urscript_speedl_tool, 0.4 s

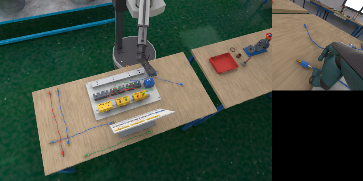R 290 1449 890, 27 95 17, 61 -4 -79, 10, tips 17 27 104, 18 68 105, 6 37 87, -9 31 78, -18 32 70. Base. Camera 2276, 8 90 43, 100 -9 0

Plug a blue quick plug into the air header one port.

speedl(in_tool([0.003, 0.002, 0.003, 0.00, 0.00, 0.00]), a=5)
rq_move(228)
set_thumb([0.000, 0.000, 0.000])
set_index([0.000, -0.003, 0.000])
set_middle([0.000, 0.000, 0.000])
set_ring([0.000, 0.000, 0.000])
set_little([0.000, 0.000, 0.000])
set_base([0.000, 0.000, 0.000])
